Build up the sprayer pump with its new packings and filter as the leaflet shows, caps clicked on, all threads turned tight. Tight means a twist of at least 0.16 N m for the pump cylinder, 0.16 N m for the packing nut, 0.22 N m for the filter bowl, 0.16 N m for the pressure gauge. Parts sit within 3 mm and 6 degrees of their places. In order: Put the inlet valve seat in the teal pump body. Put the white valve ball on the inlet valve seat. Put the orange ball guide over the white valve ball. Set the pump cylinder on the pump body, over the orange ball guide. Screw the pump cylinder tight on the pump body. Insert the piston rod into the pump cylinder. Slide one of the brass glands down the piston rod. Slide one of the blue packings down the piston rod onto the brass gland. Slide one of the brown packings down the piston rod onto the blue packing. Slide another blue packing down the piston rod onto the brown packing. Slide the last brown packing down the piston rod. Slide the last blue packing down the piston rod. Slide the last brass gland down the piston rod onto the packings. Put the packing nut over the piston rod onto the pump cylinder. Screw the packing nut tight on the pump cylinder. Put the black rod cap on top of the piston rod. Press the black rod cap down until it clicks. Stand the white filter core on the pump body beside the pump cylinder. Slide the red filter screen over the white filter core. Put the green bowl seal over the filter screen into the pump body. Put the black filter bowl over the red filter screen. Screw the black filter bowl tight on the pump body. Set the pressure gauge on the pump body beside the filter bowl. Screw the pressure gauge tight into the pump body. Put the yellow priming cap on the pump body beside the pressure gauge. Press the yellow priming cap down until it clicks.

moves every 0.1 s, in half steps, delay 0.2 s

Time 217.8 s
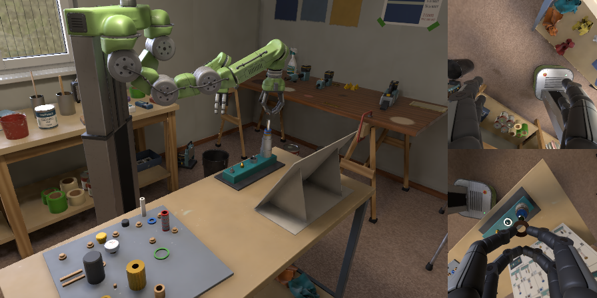C526 R553613584500600500600500506014t519485647i518515646m482506643r482495644e483575562 L500642678500600500484500401126t518574647i518426647m482426647r482574647e437607643

R496500498500500500500
Re492454497
hold
hold
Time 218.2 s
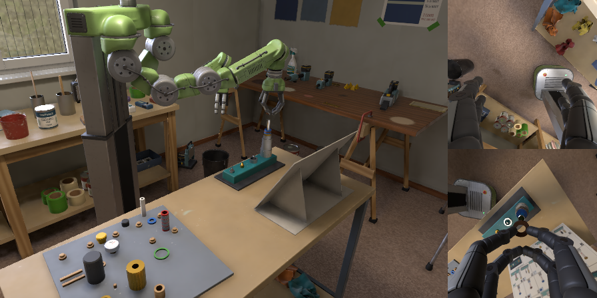C526 R553613584500600500600500506014t519485647i518515646m482506643r482495644e483575562 L500642678500600500484500401126t518574647i518426647m482426647r482574647e437607643

R498506504
R497514510
R497520510e501510506
R497524508e498510502
R496522504
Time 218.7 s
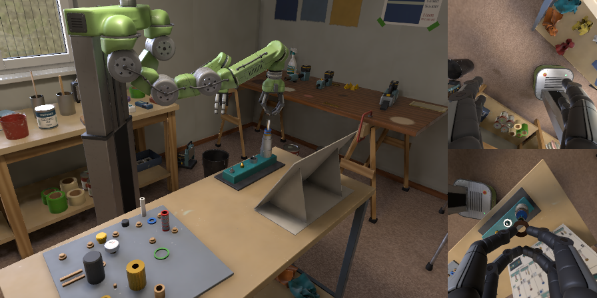C526 R553614585500600500600500506014t519485647i518515646m482506643r482495644e484577563 L500642678500600500484500401126t518574647i518426647m482426647r482574647e437607643

R496520500
R496518498
R496522498
R496528498
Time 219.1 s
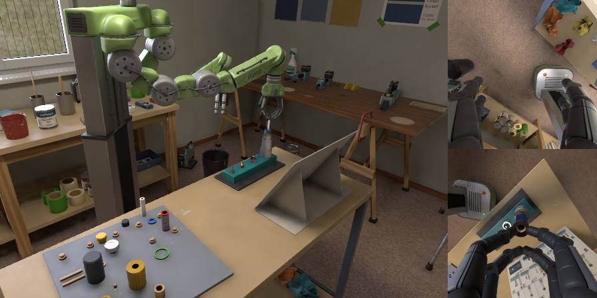C526 R553619587500600500600500506014t519485647i518515646m482506643r482495644e483579563 L500642678500600500484500401126t518574647i518426647m482426647r482574647e437607643

R498534498
R496536498
R496534498
R496530498
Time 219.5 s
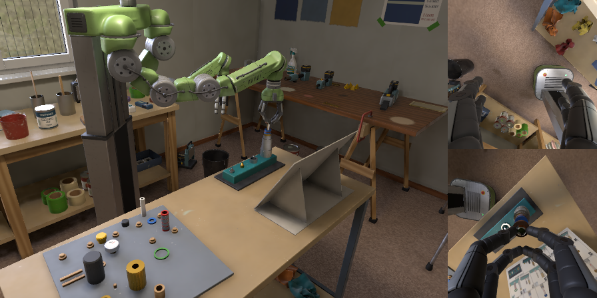C526 R553625587500600500600500506014t519485647i518515646m482506643r482495644e483583563 L500642678500600500484500401126t518574647i518426647m482426647r482574647e437607643

R498524498
R496512498
hold
hold
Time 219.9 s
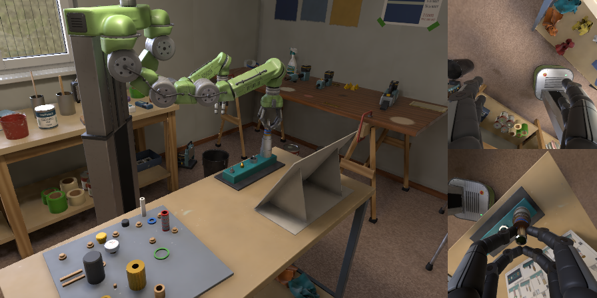C526 R553632587500600500600500506014t519485647i518515646m482506643r482495644e482588563 L500642678500600500484500401126t518574647i518426647m482426647r482574647e437607643

hold
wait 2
R497498494
hold
hold
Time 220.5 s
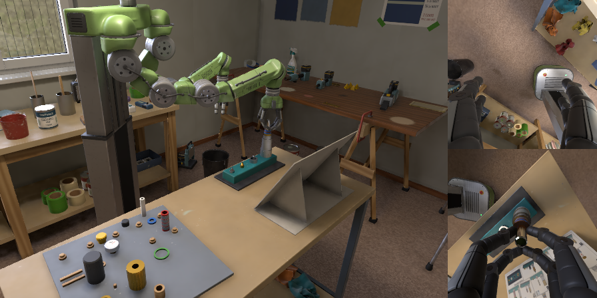C526 R553632587500600500600500506014t519485647i518515646m482506643r482495644e482588563 L500642678500600500484500401126t518574647i518426647m482426647r482574647e437607643

hold
Rt500513494i500482492m500491495r500509495
Rt500505497i500492496m500501499r500499499
Rt500495499i500504499m500513502r500487502
Rt500491500i500509500m500518503r500482503
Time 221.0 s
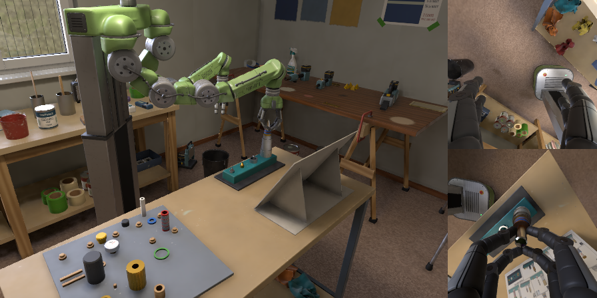C526 R553632586500600500600500506014t519485647i518515646m482506643r482495644e482588563 L500642678500600500485500401126t518574647i518426647m482426647r482574647e437607643

Rt500490501i500511501
Rt500495501i500507501
hold
hold
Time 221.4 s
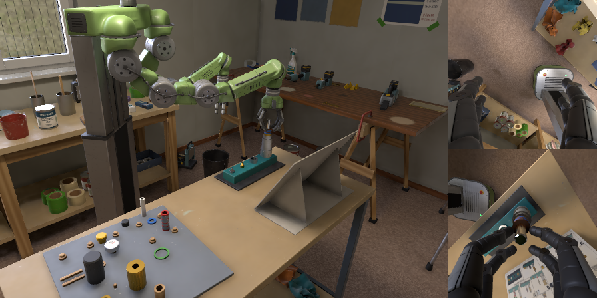C526 R553632586500600500600500506028t519477646i518521646m482521646r482480646e482588563 L500642678500600500484500401126t518574647i518426647m482426647r482574647e437607643

hold
hold
R494486479500502500500t500498500i500502500m500502500r500497500
R488476455500508500500
R481474420500516500500r500498500
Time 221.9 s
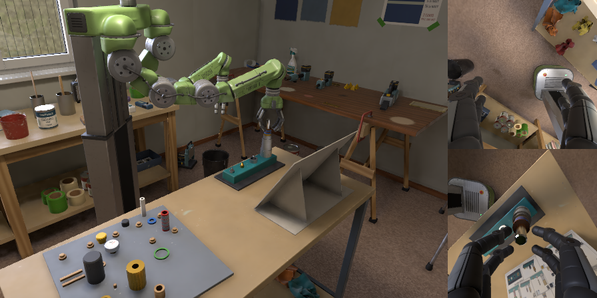C526 R553632586500600500600500506032t519476647i518524646m482524646r482476646e482588563 L500642678500600500484500401126t518574647i518426647m482426647r482574647e437607643

R477478390500522500500
R473484371500526500500
R472492363500528500500
R470500361500528502500
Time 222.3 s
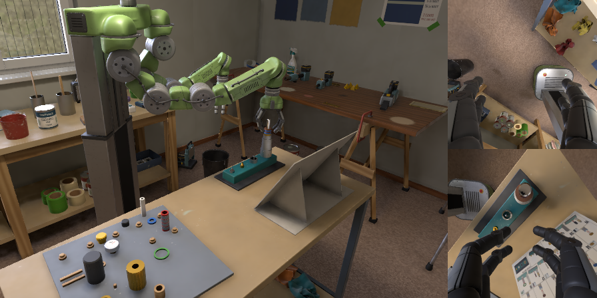C526 R550627568501600500600499494036t519474647i518526646m482526646r482474646e479590555 L500642678500600500484500401126t518574647i518426647m482426647r482574647e437607643

R472504363500528502500
R473510371500526502500
R476516386498524502500
R481522414498518502500
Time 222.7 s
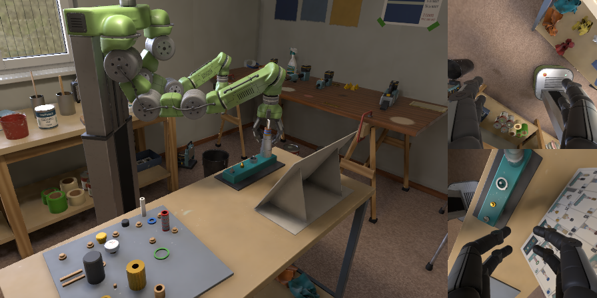C526 R544627540501600501596500474036t519474647i518526646m482526646r482474646e473593541 L500642678500600500484500401126t518574647i518426647m482426647r482574647e437607643

R486524447498510500500
R494516477
R497504494
R498498502500500500500
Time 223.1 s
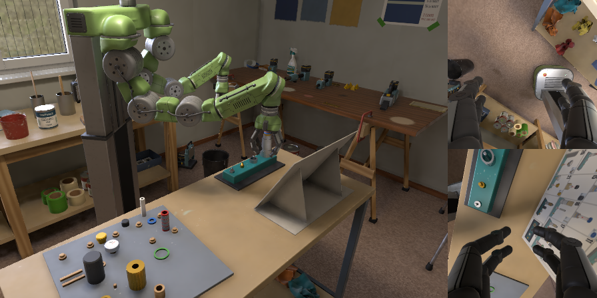C526 R541632524500600500593500464036t519474647i518526646m482526646r482474646e470597533 L500642677500600500485500401126t518574647i518426647m482426647r482574647e437607643

hold
hold
hold
hold
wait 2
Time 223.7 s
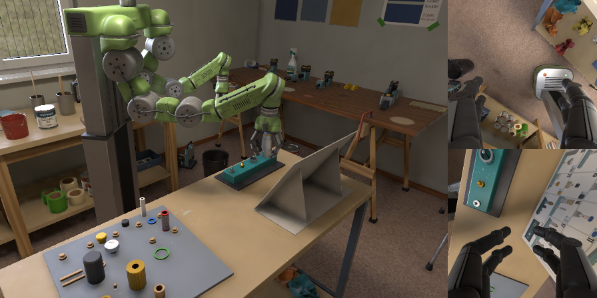C526 R541632524500600500593500463036t519474647i518526646m482526646r482474646e470597532 L500642677500600500484500401126t518574647i518426647m482426647r482574647e437607643

B499501505
B496503519
B492506537
B489509551
B488510555
B489508549
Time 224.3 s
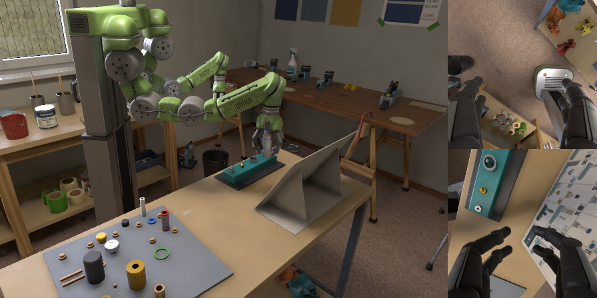C526 R544633532500600501595500468036t519474647i518526646m482526646r482474646e471597538 L495642683500600500490500401126t518574647i518426647m482426647r482574647e433607646

B492505534
hold
hold
hold
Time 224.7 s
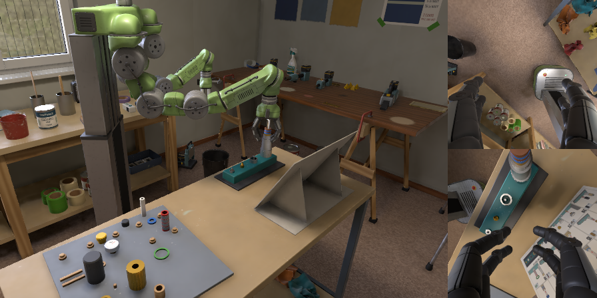C526 R546632558500600499598500482036t519474647i518526646m482526646r482474646e474597552 L476642702500600499504499400126t518574647i518426647m482426647r482574647e421607654

hold
hold
hold
hold
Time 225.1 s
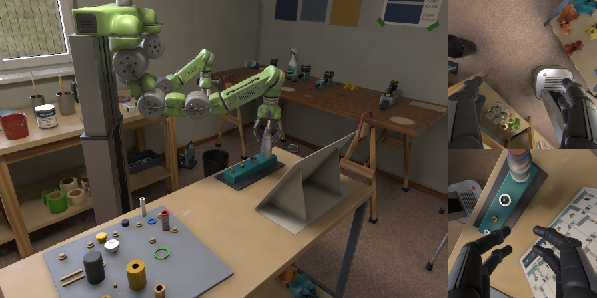C526 R547633557500600500598500482036t519474647i518526646m482526646r482474646e474597552 L477642700500600500504500400126t518574647i518426647m482426647r482574647e421607654

hold
hold
R501500494
R498494478
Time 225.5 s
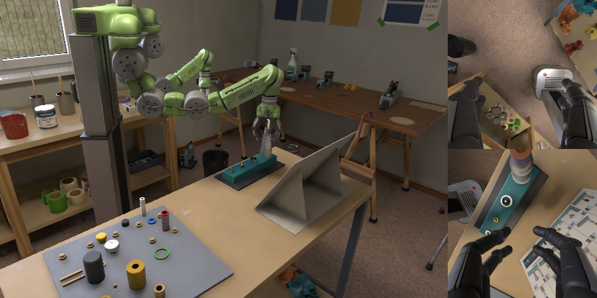C526 R546632558500600500598500482036t519474647i518526646m482526646r482474646e474597552 L476642701500600500504500400126t518574647i518426647m482426647r482574647e421607654

R494488457500498500500
R490488427500496500500
R486492402500494500500
R482498384500492500500
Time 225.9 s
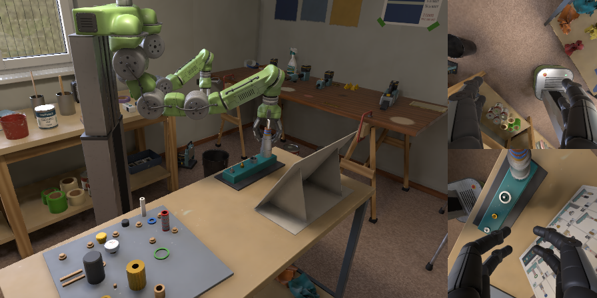C526 R546631553500600500598500482036t519474647i518526646m482526646r482474646e474596550 L476642700500600500504500400126t518574647i518426647m482426647r482574647e421607654

R474502377500490500500 L498498498
R468504377500490502500
R460504378500490500500
R452506383498488500500
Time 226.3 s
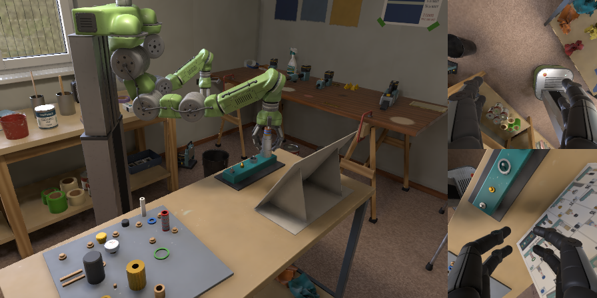C526 R543631531500600501599500488036t519474647i518526646m482526646r482474646e471596540 L476642700500600500504500400126t518574647i518426647m482426647r482574647e421607654

R445506387498488500500
R437508390498490502500
R431510396500490500500
R424512401500488500500
